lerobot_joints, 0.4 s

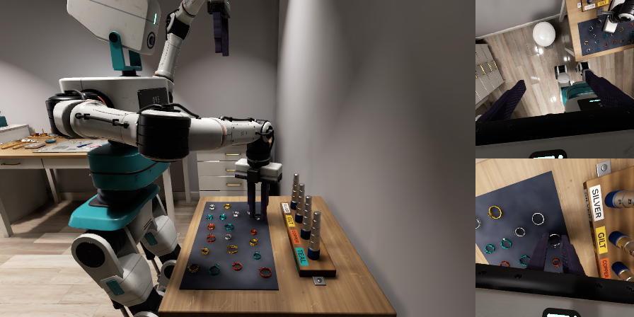R joints 88 28 -98 91 88 -81 -8, 486 -115 24, 0 0 -100, 94 -33 0, 25. L joints 168 20 -130 70 155 -115 38, 340 180 514, 0 0 -100, 0 -100 0, 128. Torso joints 361. Base. Camera 511 -769 420, -12 94 -31, 99 12 -2
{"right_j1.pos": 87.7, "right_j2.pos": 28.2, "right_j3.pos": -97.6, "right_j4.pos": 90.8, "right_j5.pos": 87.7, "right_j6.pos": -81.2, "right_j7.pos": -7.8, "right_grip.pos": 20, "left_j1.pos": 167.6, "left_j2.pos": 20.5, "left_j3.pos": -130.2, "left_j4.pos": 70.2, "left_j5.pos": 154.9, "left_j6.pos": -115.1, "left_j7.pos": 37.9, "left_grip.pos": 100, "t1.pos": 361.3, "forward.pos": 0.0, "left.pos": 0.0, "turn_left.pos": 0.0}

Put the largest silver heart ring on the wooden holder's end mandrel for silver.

{"right_j1.pos": 96.1, "right_j2.pos": 24.7, "right_j3.pos": -94.3, "right_j4.pos": 84.3, "right_j5.pos": 95.8, "right_j6.pos": -88.7, "right_j7.pos": 14.2, "right_grip.pos": 0, "left_j1.pos": 167.6, "left_j2.pos": 20.4, "left_j3.pos": -130.2, "left_j4.pos": 69.9, "left_j5.pos": 154.9, "left_j6.pos": -115.3, "left_j7.pos": 37.8, "left_grip.pos": 100, "t1.pos": 360.5, "forward.pos": -0.1, "left.pos": 0.1, "turn_left.pos": 0.0}
